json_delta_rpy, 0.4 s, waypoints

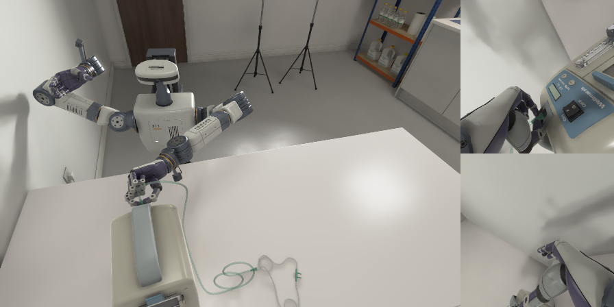R 293 -265 1184, 87 47 15, 48 -88 0, 96, tips 15 -12 123, 21 106 124, 4 106 125, -13 107 122, -28 104 102. L 740 -3 1054, 100 1 0, -1 100 0, 0, tips 14 -34 107, 19 -53 110, 7 -45 62, -10 -43 56, -22 -42 51. Camera 1162 168 1628, -72 11 -69, 12 99 3

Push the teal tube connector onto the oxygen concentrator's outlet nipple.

{"right": {"position": {"x": 0.5, "y": 0.3, "z": -0.4}}, "left": {"position": {"x": -2.5, "y": -0.1, "z": -2.5}, "grip": 0.34, "thumb": {"thumb_x": 0.3, "thumb_y": 24.8, "thumb_z": 1.0}, "index": {"index_x": -2.0, "index_y": -26.0, "index_z": -2.8}, "middle": {"middle_x": 0.0, "middle_y": 1.6, "middle_z": 7.3}, "ring": {"ring_x": 0.0, "ring_y": 1.5, "ring_z": 3.0}, "little": {"little_x": 0.0, "little_y": 0.6, "little_z": 3.1}}}
